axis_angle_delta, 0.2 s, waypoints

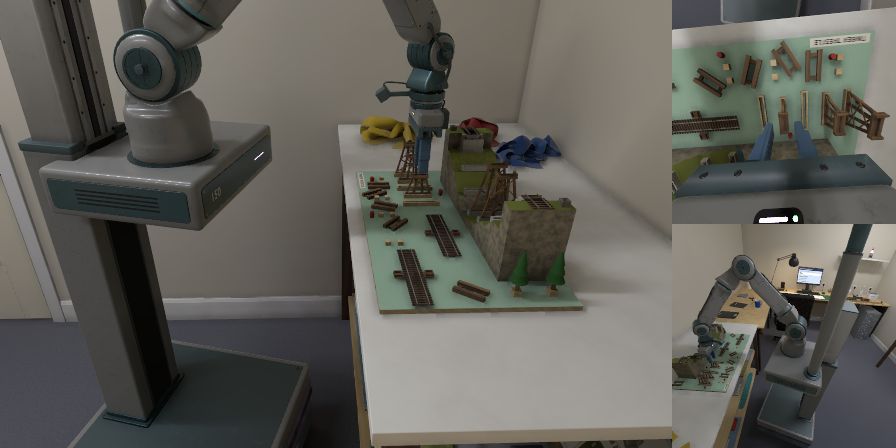R 506 202 87, 1 0 -100, -27 96 0, 29. Base. Camera 548 -745 440, -21 86 -47, 97 23 0

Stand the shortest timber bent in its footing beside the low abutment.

position: 0.0 0.0 -0.7
base: 0.0 0.0 0.0
